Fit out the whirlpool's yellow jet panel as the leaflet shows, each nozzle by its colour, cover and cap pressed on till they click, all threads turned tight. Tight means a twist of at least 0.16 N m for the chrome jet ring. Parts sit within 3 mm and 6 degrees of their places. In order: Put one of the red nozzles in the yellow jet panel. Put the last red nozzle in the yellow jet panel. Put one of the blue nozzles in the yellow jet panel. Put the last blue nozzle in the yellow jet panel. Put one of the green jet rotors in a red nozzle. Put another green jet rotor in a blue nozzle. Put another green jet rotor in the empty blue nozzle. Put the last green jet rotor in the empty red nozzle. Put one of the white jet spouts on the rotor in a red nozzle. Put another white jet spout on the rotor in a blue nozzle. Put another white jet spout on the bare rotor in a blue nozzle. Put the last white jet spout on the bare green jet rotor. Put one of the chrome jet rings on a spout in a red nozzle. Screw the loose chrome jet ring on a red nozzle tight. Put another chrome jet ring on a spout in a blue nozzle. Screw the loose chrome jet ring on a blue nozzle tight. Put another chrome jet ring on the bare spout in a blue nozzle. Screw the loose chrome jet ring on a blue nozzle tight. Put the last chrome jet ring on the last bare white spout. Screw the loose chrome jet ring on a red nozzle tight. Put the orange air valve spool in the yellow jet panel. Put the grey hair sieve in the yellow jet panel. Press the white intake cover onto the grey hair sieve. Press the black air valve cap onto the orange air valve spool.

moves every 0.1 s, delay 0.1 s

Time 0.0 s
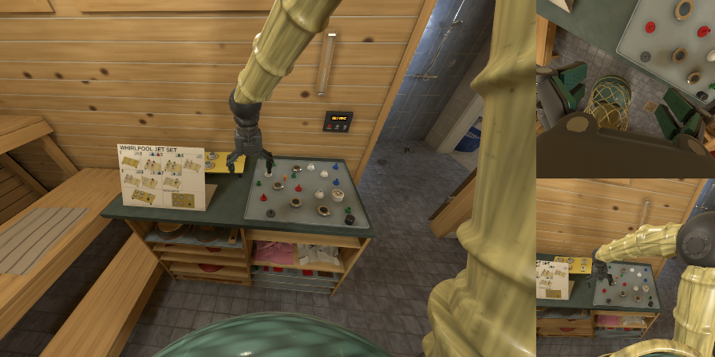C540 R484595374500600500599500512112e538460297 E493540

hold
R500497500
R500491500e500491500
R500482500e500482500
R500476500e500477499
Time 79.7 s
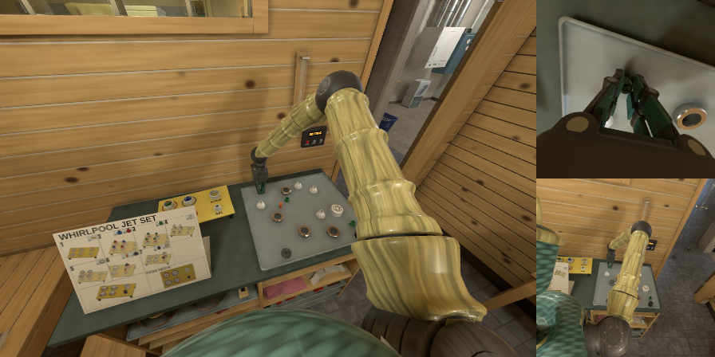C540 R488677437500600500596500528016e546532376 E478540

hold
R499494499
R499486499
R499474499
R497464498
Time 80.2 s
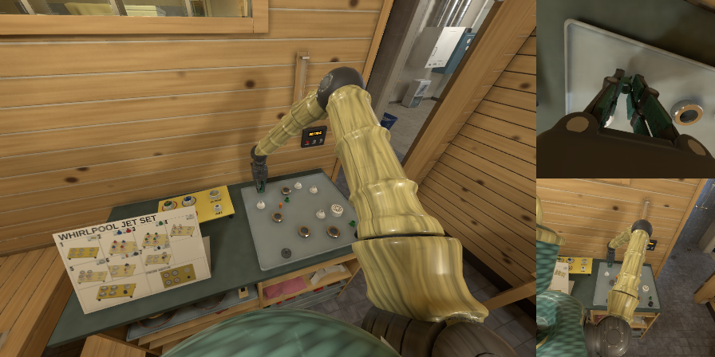C540 R488673437500600500596500528016e546530375 E478540

R492456495e506473488
R487455492e503473487
R478460488e495476488
R469469483
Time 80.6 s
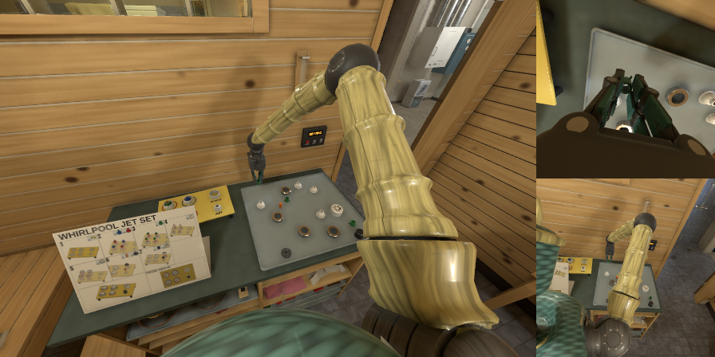C540 R482653434500600500596500528016e547516369 E478540

R462479479
R457486477
R453493474e469494494
R453498474
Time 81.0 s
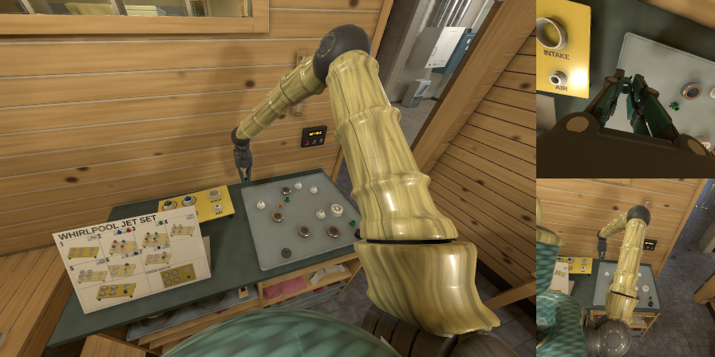C540 R467646426500600500596500528016e539511365 E478540

R452500474
R452500474
R452499474e466501493
R452499474e467502492
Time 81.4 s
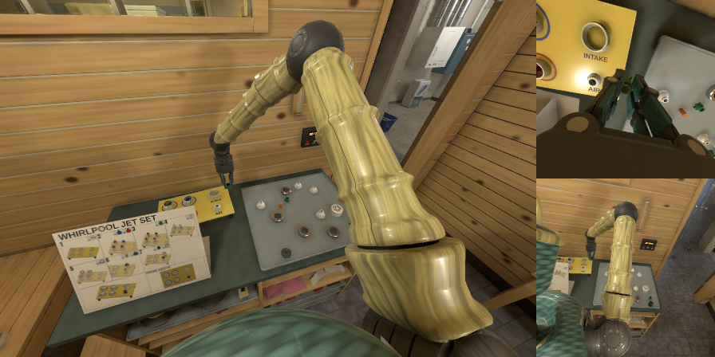C540 R444646413500600500596500528016e521510361 E478540

R452500474e466503491
R452500474e465503490
R452499474e465503489
R452499474e465505488
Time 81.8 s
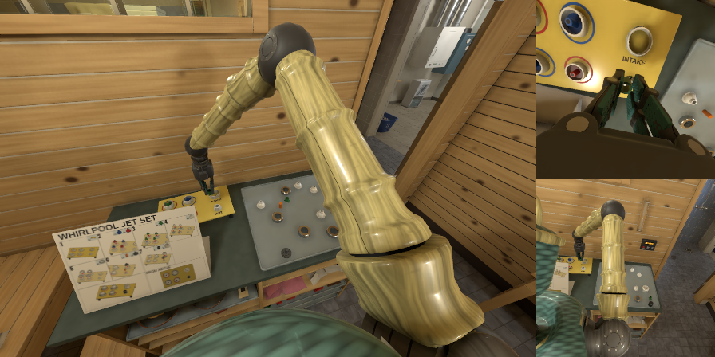C540 R423646402500600500596500528016e505511357 E478540

R453500474e466506488
R453500474e466507487
R452500473e466509487
R453501474e466511486
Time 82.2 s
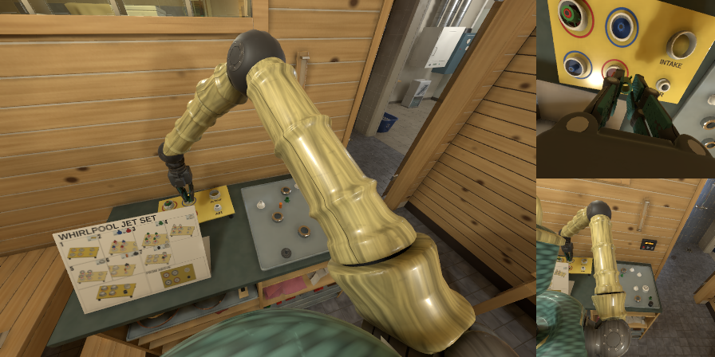C540 R403646391500600500596500528016e490514351 E478540

R455504476500500500500e467513486
R459508478e469515488
R467514482
R475517486
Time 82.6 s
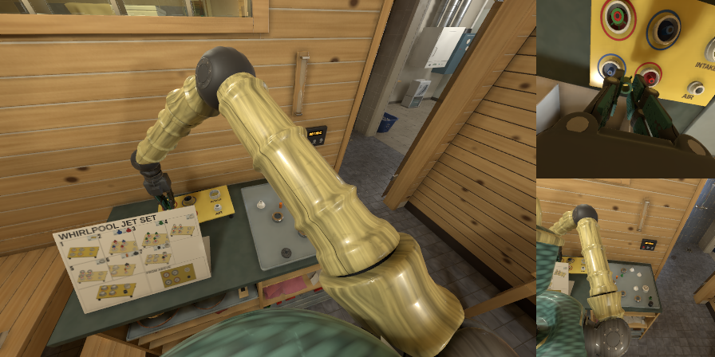C540 R387649382501600500596499528016e479519347 E478540

R485515492
R492511496
R497505498
hold
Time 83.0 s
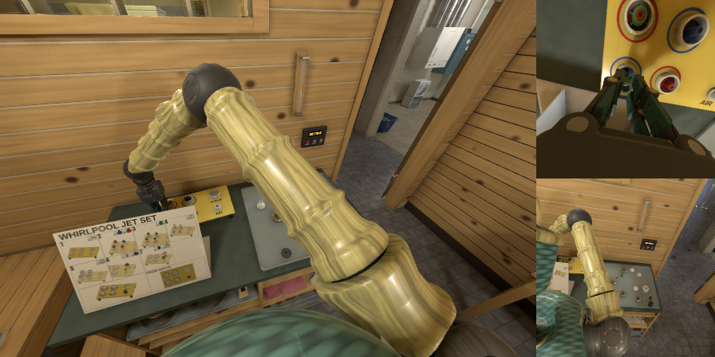C540 R381655379500600500596500528016e472524345 E478540

hold
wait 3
R501500501
hold
hold
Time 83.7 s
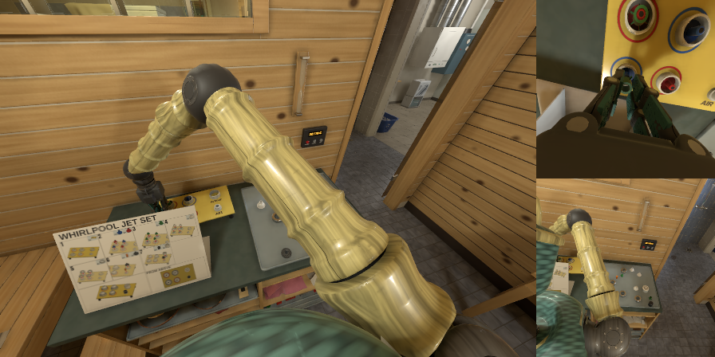C540 R381655379500600500596500528016e472525345 E478540

hold
R500501499
R500502500
R500504500
R500506500
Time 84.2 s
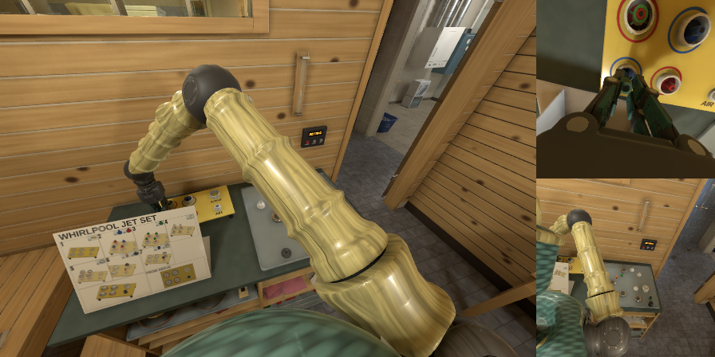C540 R381656379500600500596500528016e472525345 E478540

R500508500
R500509500
R500510500
R500512500
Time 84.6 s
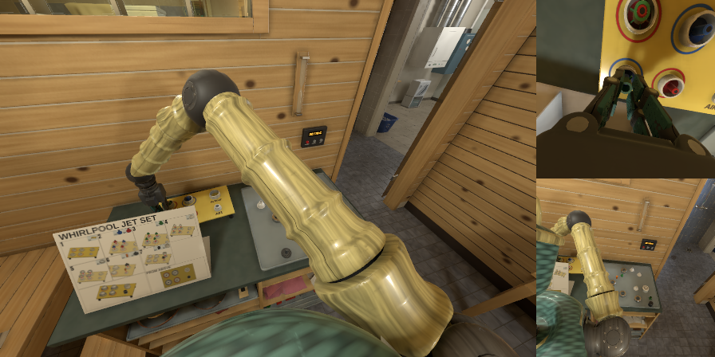C540 R381660379500600500596500528016e471528345 E478540

R500512501
R500511500
R500508500
R500505500
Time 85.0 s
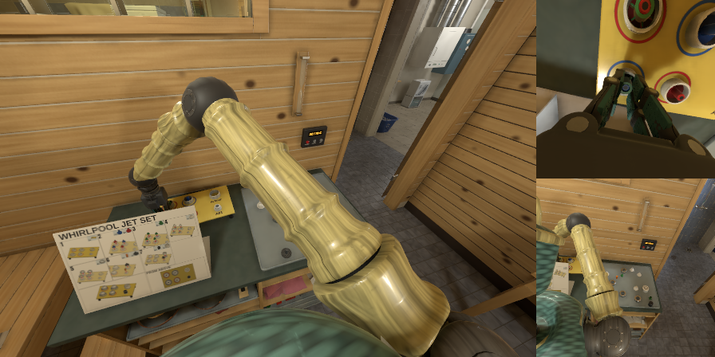C540 R381665379500600500596500528016e470531346 E478540

R500502500
hold
hold
R501501500500500500532
hold
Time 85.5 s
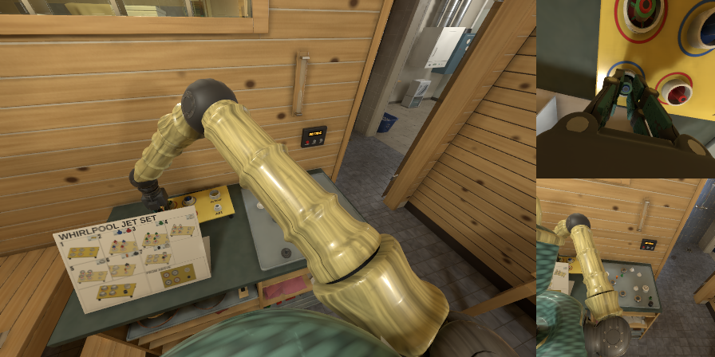C540 R381665379500600500596500528016e469531346 E478540

hold
hold
hold
hold
hold
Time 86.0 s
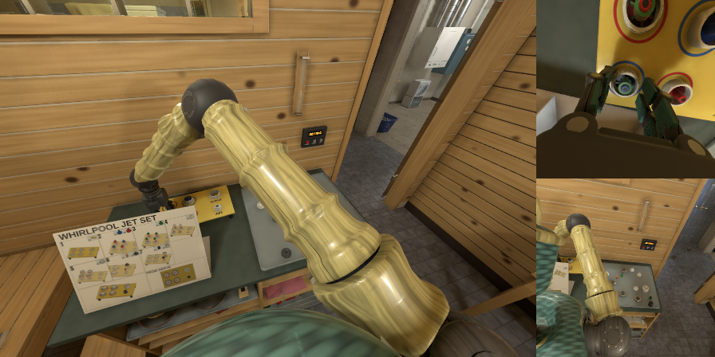C540 R381665379500600500596500528048e470531346 E478540

hold
R500494500e504498502
R501487500
R505477501
R510471501500501500500
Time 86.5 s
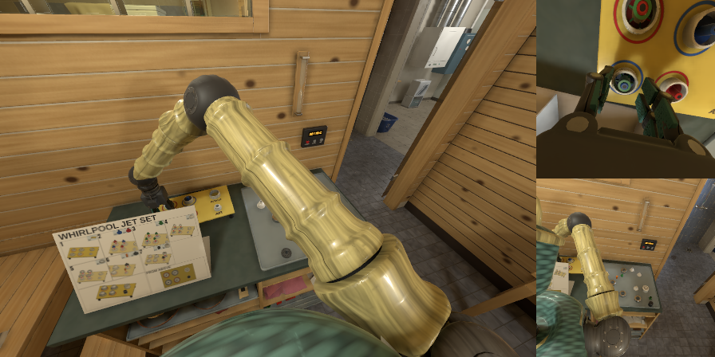C540 R382661379500600500596500528048e471529346 E478540

R520471505
R530476508500502500500
R540484512499503500500e531476509
R547491514499503500500e535480512
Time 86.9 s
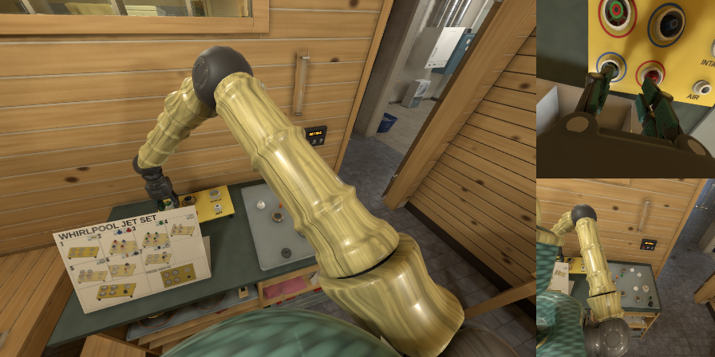C540 R392650382500600501597500526048e478518346 E478540

R551496515500503500500e535482511
R552499514500504499500e534484509
R552500514499504499500
R552500515499503499500
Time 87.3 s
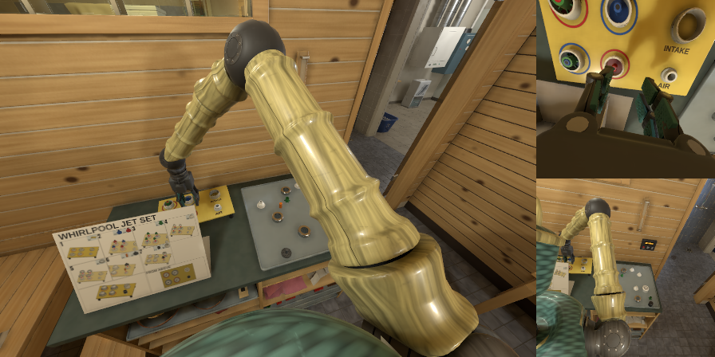C540 R413648388500600500598500520048e493510350 E478540

R553500516500503500500
R552499515500503500500
R552500515500503499500e535491508
R552500515500504499500e536492508
